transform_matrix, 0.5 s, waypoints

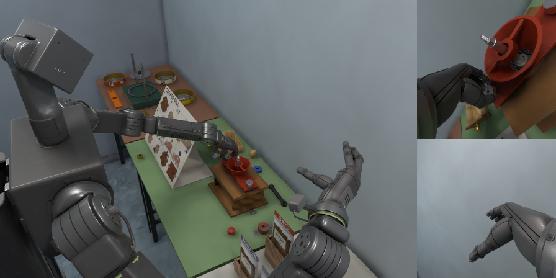R 522 -287 620, 26 96 -6, 89 -21 41, 81, tips 13 -10 103, 18 89 104, 3 90 105, -11 90 102, -24 88 86. L 635 359 139, 2 30 -95, -100 6 0, 18, tips 18 -25 104, 20 -56 105, 4 -56 105, -8 -34 49, -18 -33 44. Base. Camera 111 -697 1058, 32 76 -57, 91 -41 -5
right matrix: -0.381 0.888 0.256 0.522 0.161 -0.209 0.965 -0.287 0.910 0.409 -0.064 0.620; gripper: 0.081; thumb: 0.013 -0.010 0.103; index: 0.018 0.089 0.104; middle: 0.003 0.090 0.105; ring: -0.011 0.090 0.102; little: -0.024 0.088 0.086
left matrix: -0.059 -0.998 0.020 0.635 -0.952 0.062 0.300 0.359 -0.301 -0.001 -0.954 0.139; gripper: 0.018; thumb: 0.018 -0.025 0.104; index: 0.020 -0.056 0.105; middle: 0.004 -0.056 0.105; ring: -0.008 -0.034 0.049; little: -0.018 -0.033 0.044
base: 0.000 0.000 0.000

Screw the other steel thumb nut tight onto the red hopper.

right matrix: -0.381 0.888 0.256 0.523 0.161 -0.209 0.965 -0.287 0.910 0.409 -0.064 0.620
left matrix: -0.418 -0.899 0.133 0.635 -0.859 0.438 0.265 0.359 -0.297 -0.004 -0.955 0.138; gripper: 0.003; thumb: 0.010 -0.047 0.095; index: 0.019 -0.044 0.101; middle: 0.005 -0.046 0.101; ring: -0.009 -0.035 0.047; little: -0.018 -0.034 0.043
